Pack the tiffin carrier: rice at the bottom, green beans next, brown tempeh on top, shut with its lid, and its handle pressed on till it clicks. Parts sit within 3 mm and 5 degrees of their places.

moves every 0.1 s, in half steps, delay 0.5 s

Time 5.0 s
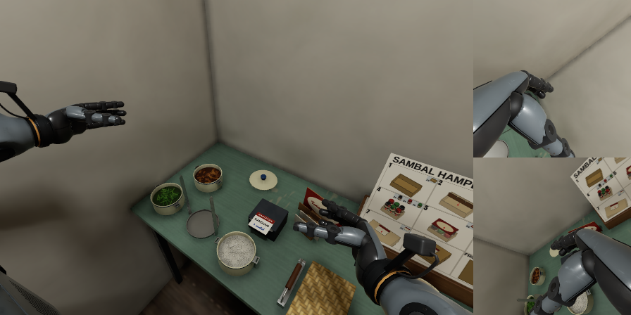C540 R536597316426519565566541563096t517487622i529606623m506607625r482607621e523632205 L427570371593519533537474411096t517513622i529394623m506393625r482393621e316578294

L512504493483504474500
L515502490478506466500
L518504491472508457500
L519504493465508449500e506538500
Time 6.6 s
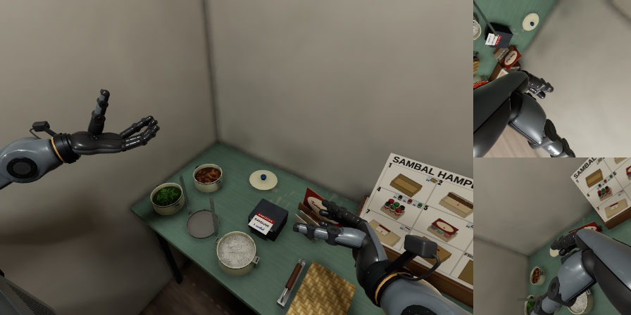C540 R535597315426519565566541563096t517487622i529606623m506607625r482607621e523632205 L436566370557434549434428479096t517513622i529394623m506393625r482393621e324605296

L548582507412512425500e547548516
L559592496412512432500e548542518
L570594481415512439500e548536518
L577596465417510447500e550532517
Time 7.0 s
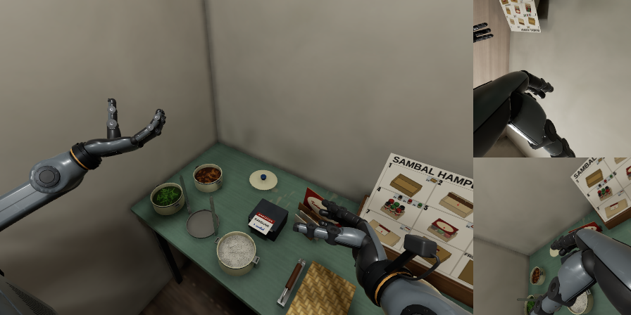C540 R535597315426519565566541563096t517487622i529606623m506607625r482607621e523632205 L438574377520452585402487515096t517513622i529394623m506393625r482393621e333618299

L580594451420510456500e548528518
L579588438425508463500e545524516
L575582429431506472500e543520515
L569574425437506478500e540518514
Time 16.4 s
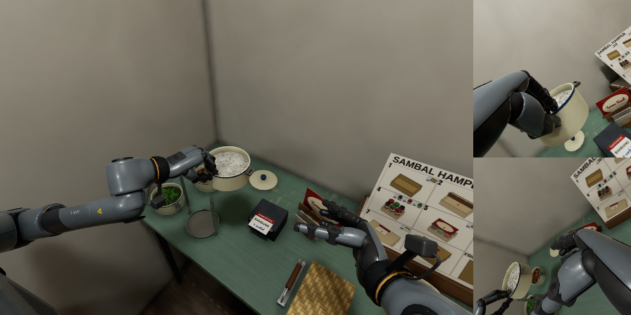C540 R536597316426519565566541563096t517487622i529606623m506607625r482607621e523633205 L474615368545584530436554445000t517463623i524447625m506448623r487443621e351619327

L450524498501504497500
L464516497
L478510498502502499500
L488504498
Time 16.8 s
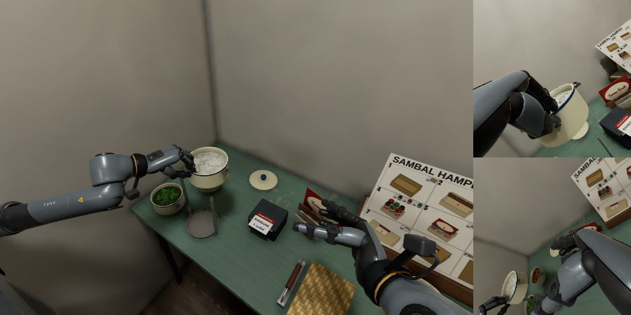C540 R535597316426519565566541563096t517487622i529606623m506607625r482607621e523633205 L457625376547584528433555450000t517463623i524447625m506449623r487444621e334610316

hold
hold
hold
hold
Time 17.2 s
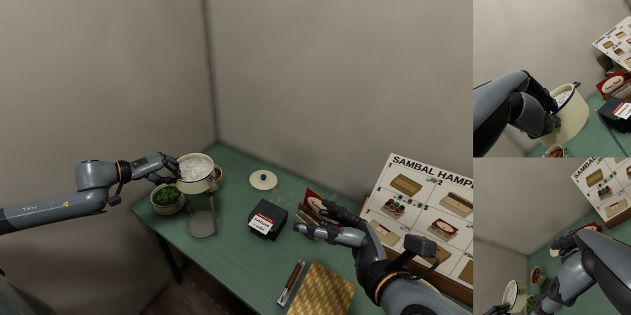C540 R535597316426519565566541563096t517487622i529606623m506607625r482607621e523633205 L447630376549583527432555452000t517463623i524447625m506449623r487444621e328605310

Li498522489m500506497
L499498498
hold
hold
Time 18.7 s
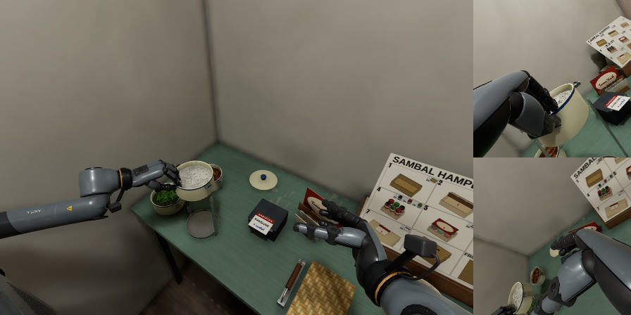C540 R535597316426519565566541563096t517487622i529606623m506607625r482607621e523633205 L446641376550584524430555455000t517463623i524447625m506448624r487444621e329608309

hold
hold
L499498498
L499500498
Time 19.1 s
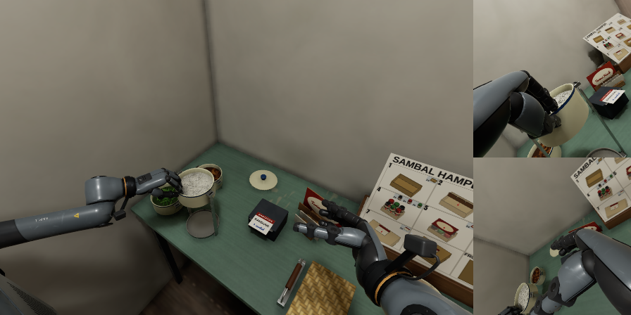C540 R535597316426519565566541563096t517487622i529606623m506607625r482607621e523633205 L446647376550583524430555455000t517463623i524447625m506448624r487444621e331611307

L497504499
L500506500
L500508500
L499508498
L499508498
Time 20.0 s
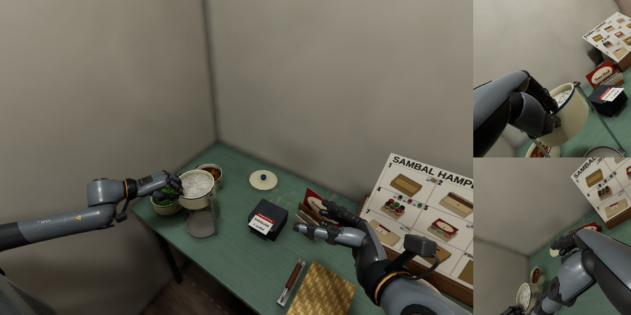C540 R535597316426519565566541563096t517487622i529606623m506607625r482607621e523633205 L446650376550583524430555455000t517463623i524447625m506448624r487444621e331612307

hold
hold
hold
L499506498
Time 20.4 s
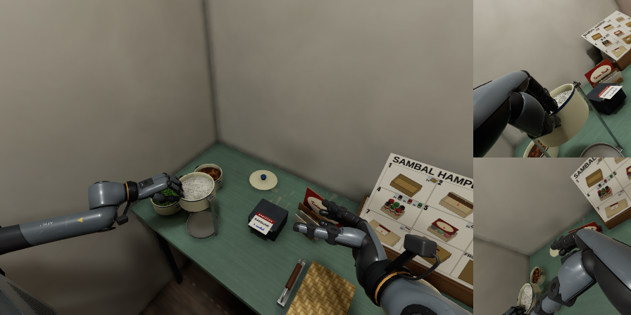C540 R535597316426519565566541563096t517487622i529606623m506607625r482607621e523633205 L446652376550584524430555455000t517463623i524447625m506448624r487444621e332614306

L499514498
L497522499
L499530498
L499538498
L500542500
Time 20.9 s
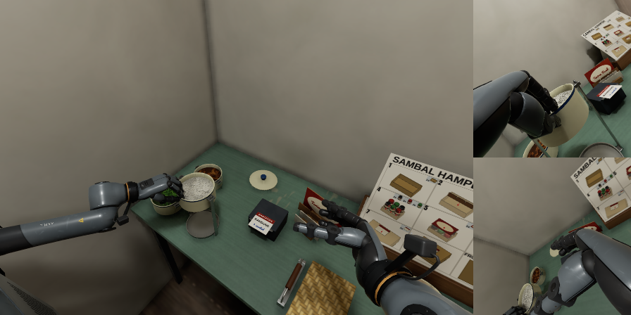C540 R535597316426519565566541563096t517487622i529606623m506607625r482607621e523633205 L446653376550583524430555455000t517463623i524447625m506448624r487444621e332614306

L500552500
L499558498
L499562498
L499562498
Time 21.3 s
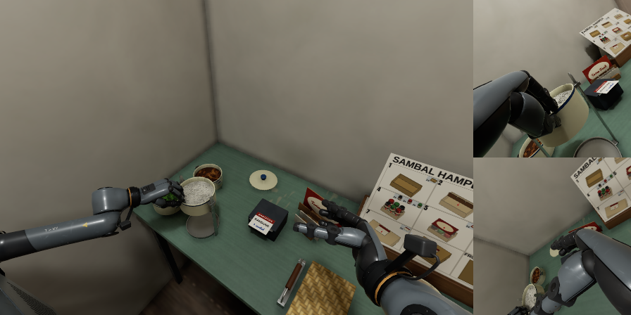C540 R535597316426519565566541563096t517487622i529606623m506607625r482607621e523633205 L446660376550583524430555455000t517463623i524447625m506448624r487444621e334618304

L500558500
L500552500
L499546498
L499538498
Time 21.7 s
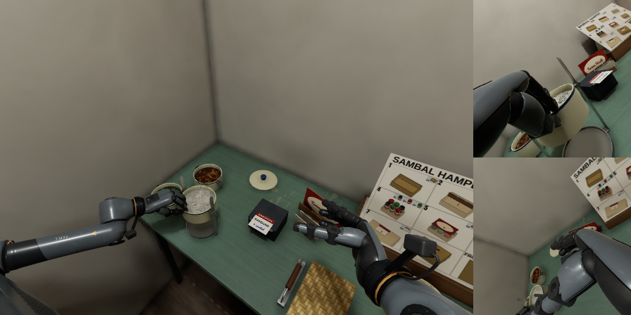C540 R535597316426519565566541563096t517487622i529606623m506607625r482607621e523633205 L446673376550583524430555455000t517463623i524447625m506448624r487444621e338624302

L499530498
L499524498
L499516498
L498508501
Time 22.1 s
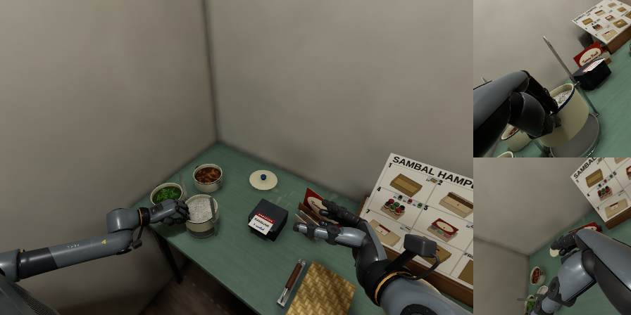C540 R535597316426519565566541563096t517487622i529606623m506607625r482607621e523633205 L446686376550583524430555455000t517463623i524447625m506448624r487444621e343628301

L498502501t503471487m500505498
L499500498
hold
hold
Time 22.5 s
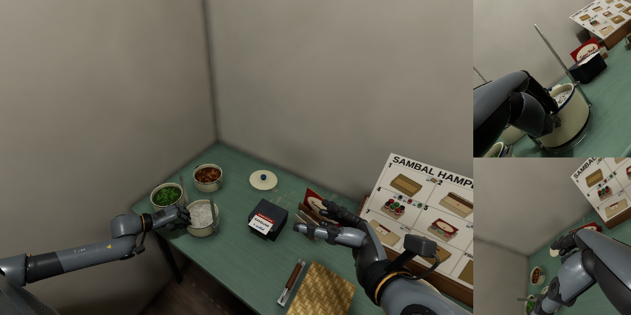C540 R535597316426519565566541563096t517487622i529606623m506607625r482607621e523633205 L446692376550583524430555455000t517463623i524447625m506448624r487444621e345630300

L500498500500500500500t502478491i499518491m500504498r500505498
Lt500492498i500506498m500501500r500502499
Lt500501500i500499500m500499500r500499500
Lt500501500i500499500m500498500r500498500
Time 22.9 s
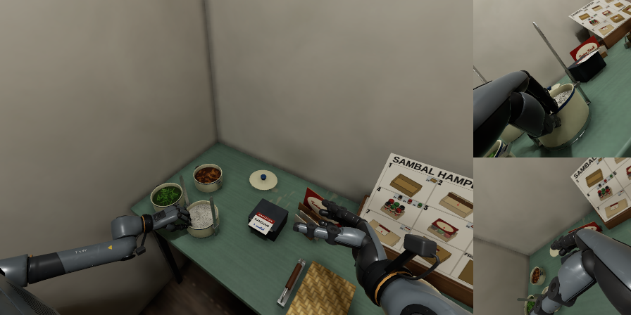C540 R535597316426519565566541563096t517487622i529606623m506607625r482607621e523633205 L446693376550583524430555455000t517463623i524447625m506448624r487444621e346631300

Lt500501500i500498500m500498500r500498500
Lt500501500i500498500m500497500r500498500
Lt500505500i501492500m500493500r500495500
Lt500510500i501485500m500489500r499492500
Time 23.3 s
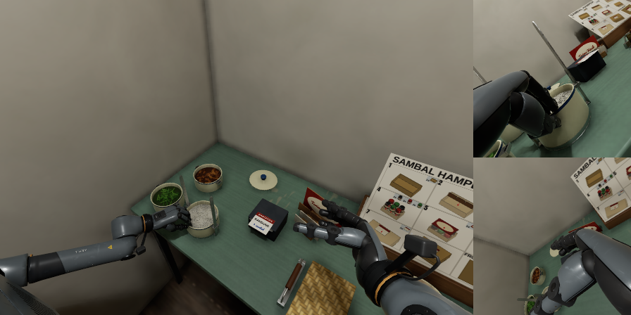C540 R535597316426519565566541563096t517487622i529606623m506607625r482607621e523633205 L446693376549584524429554455001t517464623i524446625m506448624r487443621e346631301

Lt500510499i501490499m500490500r499494500
Lt500504500i500496499
Lt500499500
Li500501500
hold
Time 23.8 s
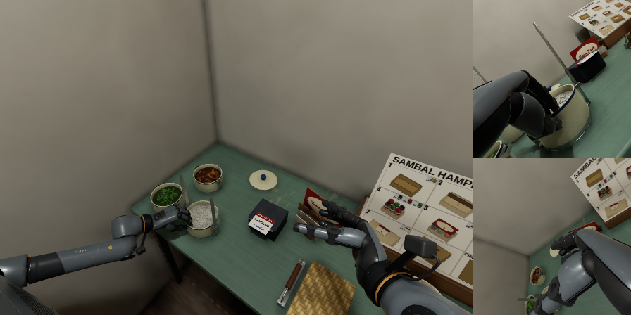C540 R535597315426519565566541563096t517487622i529606623m506607625r482607621e523633205 L446693376550583524430555455010t517468623i525441625m506442624r486439621e346631301

hold
L500484500t500502500i500498500m500498500r500498500
L498464501
L493450503500492500500
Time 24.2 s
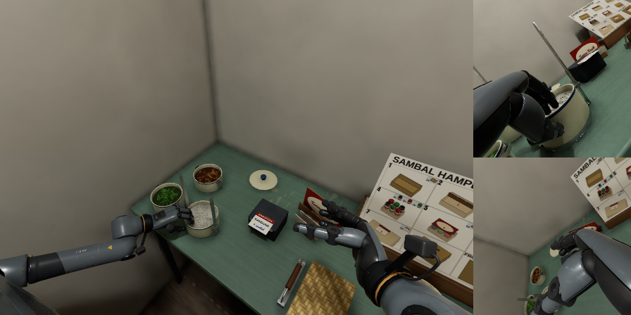C540 R535597315426519565566541563096t517487622i529606623m506607625r482607621e523633205 L446693376550583524430555455023t517473623i525434624m506434624r486434621e346631300

L485446506500484500500
L470458516500474500500
L454476529500466500500
L442492538500462500500
L435500543501460502500
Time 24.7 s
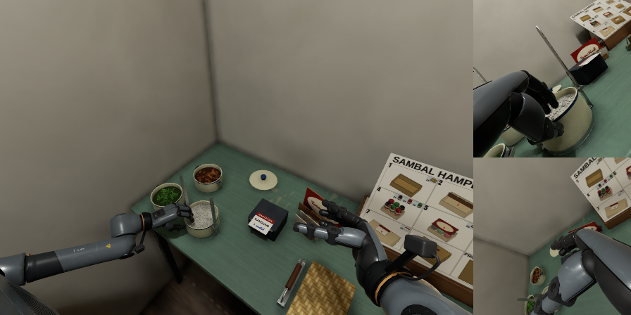C540 R535597316426519565566541563096t517487622i529606623m506607625r482607621e523633205 L446688376549583524430555454026t517474623i525432624m506433624r486432621e343629299

L432504544501460502500
L430504547501462502500
L434504546500468500500
L443502540500474500500
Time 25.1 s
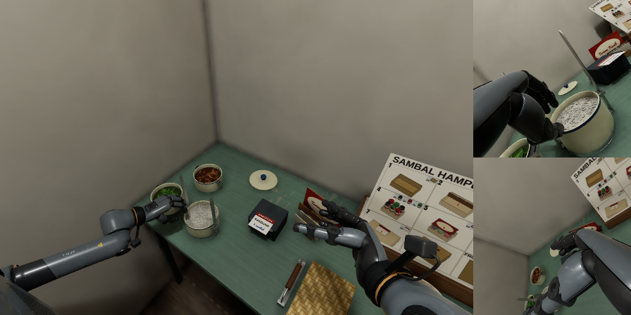C540 R535597315426519565566541563096t517487622i529606623m506607625r482607621e523633205 L438680381543583534441555440027t517475623i525432624m506432624r486432621e347635285

L459502532501482502500
L472502522501490502500
L487500510
L495500504500498500500
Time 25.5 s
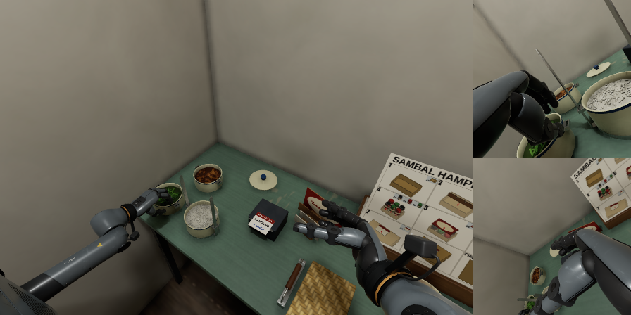C540 R535597315426519565566541563096t517487622i529606623m506607625r482607621e523633205 L422680392531584545460554426027t517475623i525432624m506432624r486432621e358640275

L500500500
hold
hold
hold
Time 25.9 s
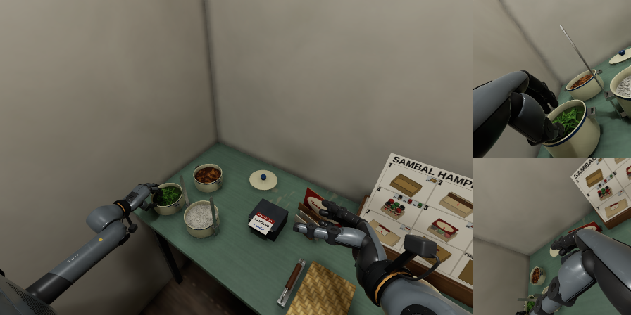C540 R535597316426519565566541563096t517487622i529606623m506607625r482607621e523633205 L414680398526584548469554422027t517475623i525432624m506432624r486432621e362642275

L500510500
L503524501
L503534503
L503540501
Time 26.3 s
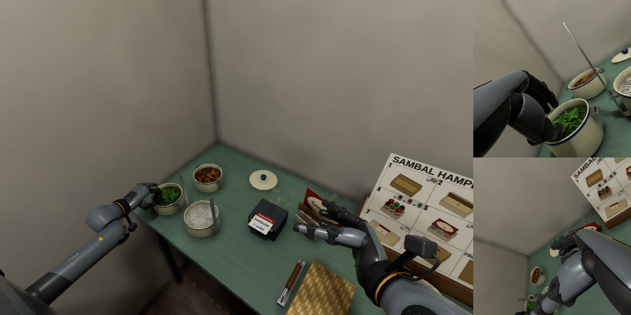C540 R535597315426519565566541563096t517487622i529606623m506607625r482607621e523633205 L413680398525584548469554422027t517475623i525432624m506432624r486432621e362642275

L500540500500498500500
L500536500
L500526500
L498518501
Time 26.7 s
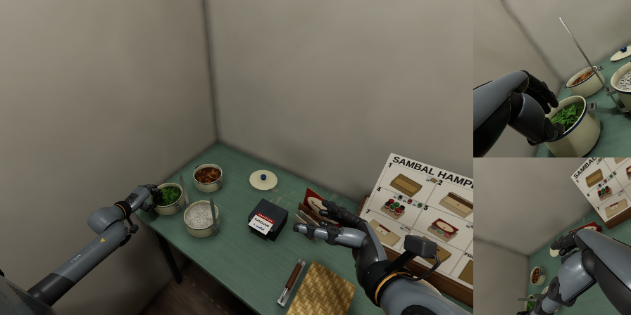C540 R535597315426519565566541563096t517487622i529606623m506607625r482607621e523633205 L414685398525584548469554422027t517475623i525432624m506432624r486432621e364643275

L500510500
hold
hold
hold
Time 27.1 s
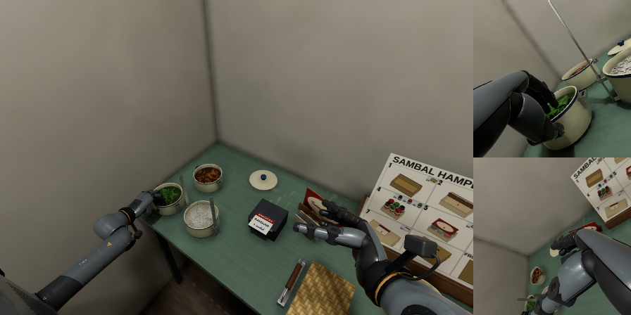C540 R535597315426519565566541563096t517487622i529606623m506607625r482607621e523633205 L414693398525584548470554422027t517475623i525432624m506432624r486432621e369644276

Lt500495500i500504500m500505500r500506500
hold
Lt500495500i500504500r501506500
Lt500496500i500504500m500505500r501506500
Lt500496500i500504500m500505500r501506500
Lt500496500i500504500m500505500r501506500
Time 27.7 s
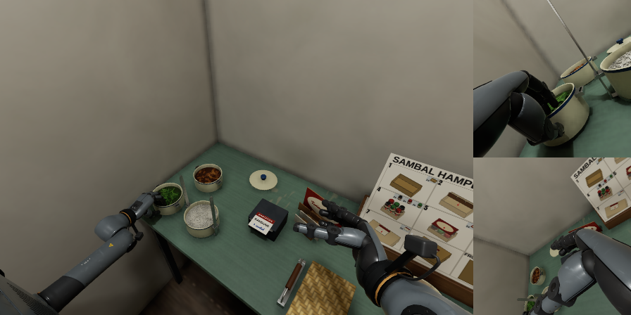C540 R535597315426519565566541563096t517487622i529606623m506607625r482607621e523633205 L414694398525584548470554422026t517475623i525432624m506432624r486432621e369644276

Lt500496500i500504500m500505500r501506499
Lt500498500i500504500m500505500r500501499
Lt500501500i500504500m500505500
Li500505500m500505500
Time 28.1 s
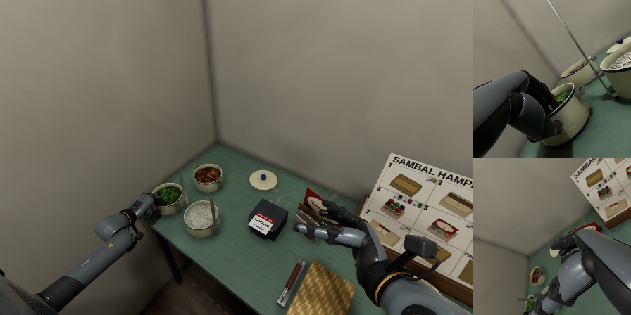C540 R535597315426519565566541563096t517487622i529606623m506607625r482607621e523633205 L414694398525584548470554422015t517469623i525437624m506439624r486440621e369644276

Li500505500
Lt500499500i500502500m500501500
Lt501486496i500506497m500503498r500502499
Lt503474490i499512494m500506496r500504499
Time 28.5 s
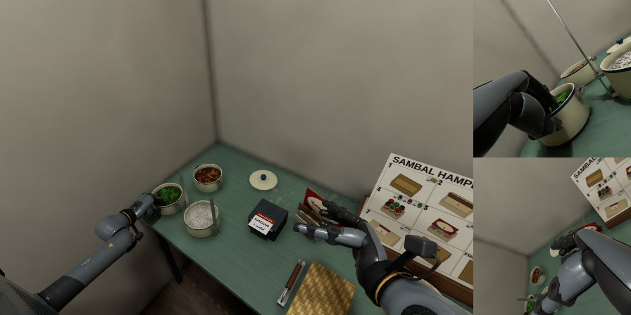C540 R535597315426519565566541563096t517487622i529606623m506607625r482607621e523633205 L414694398525584548470554422007t517467624i525442625m506445625r487443622e369644276

Lt504467484i499518491m500509494r500505498
Lt504471486r500506498
Li498519491m500510494r501507497
Lm500510495
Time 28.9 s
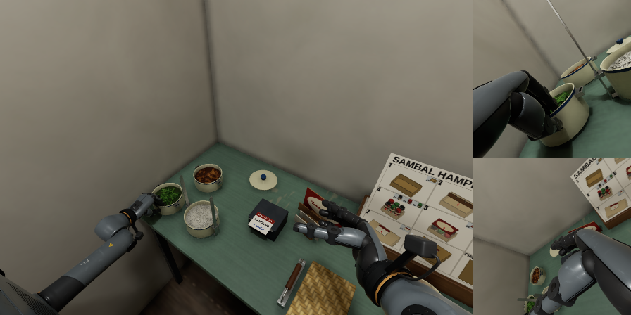C540 R535597315426519565566541563096t517487622i529606623m506607625r482607621e523633205 L414694398525584548470554422005t517467624i524445625m506448625r486442621e369644276

Lt503473487
hold
hold
L498488501
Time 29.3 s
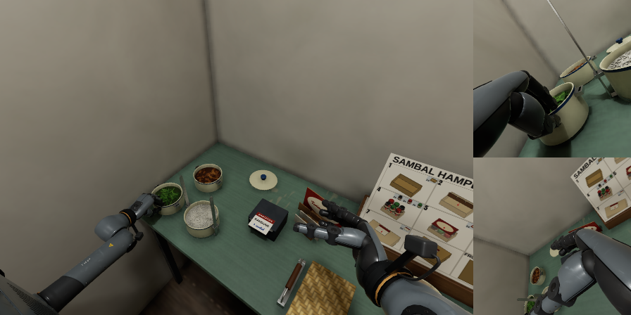C540 R535597315426519565566541563096t517487622i529606623m506607625r482607621e523633205 L414694398525584548470554421000t517461622i524445624m506449624r487443621e369644276

L500474500
L502458499
L501444497504500499500
L501426497
L503414497504498499500
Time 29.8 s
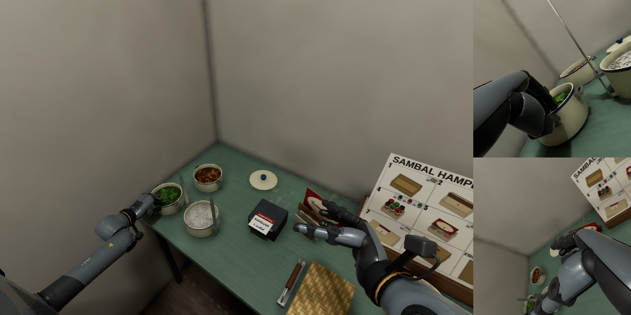C540 R535597316426519565566541563096t517487622i529606623m506607625r482607621e523633205 L414694398525584548470553421000t517461622i524445624m506449624r487443621e368644276

L505406496
L507398495502498499500e473488507
L510394494502498499500e475490512
L514394492502498499500e484494513
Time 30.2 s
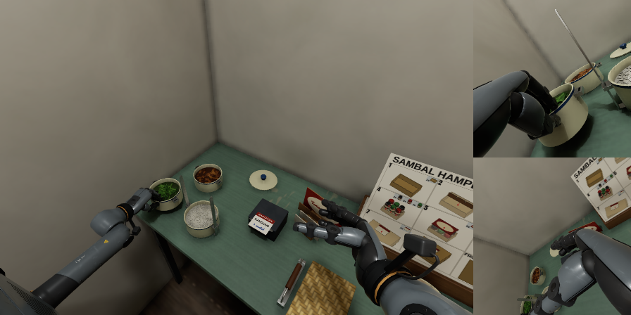C540 R535597316426519565566541563096t517487622i529606623m506607625r482607621e523633205 L414682398525584548470554421000t517461622i524445624m506449624r487444621e364643275

L520394490502496499500e492498518
L525396486e500500522
L534402478e511506523
L545408471504498499500e521510526
